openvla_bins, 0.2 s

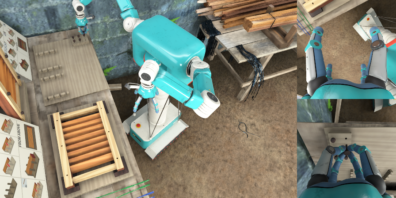R -480 -498 1730, -6 58 81, -38 74 -55, 11, tips 0 -11 123, 13 0 123, 0 13 123, -12 0 123. L -10 12 1115, -6 58 81, -69 -61 39, 126, tips 0 73 123, 73 0 123, 0 -73 123, -73 0 123. Base. Camera 1253, 6 -58 -81

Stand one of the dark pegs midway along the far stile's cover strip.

117 139 98 126 137 141 0 128 129 128 128 128 127 128 127 127 129 128 128 128 128 128 128 128 128 255 128 128 128 128 128 128 128 128 128 128 128 128 128 128 128
